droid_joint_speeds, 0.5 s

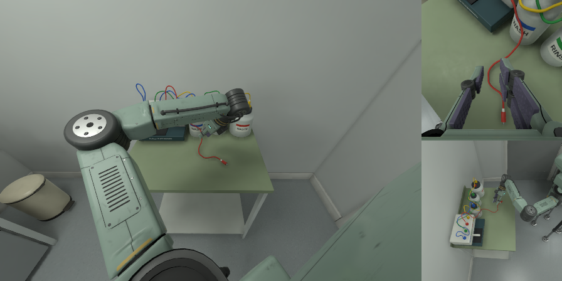R joints -14 108 83 113 -76 -105 68, 677 -268 158, 57 17 -80, 28 -96 0, 26. Torso joints 619. Base. Head -30 41. Camera 229 -42 556, 65 -38 -66, -50 -87 0

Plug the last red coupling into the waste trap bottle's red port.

[0.11, -0.31, -0.06, -0.32, -0.64, 0.20, 0.07, 0.78, 0.000, 0.000, 0.000, 0.000, 0.00, 0.00]
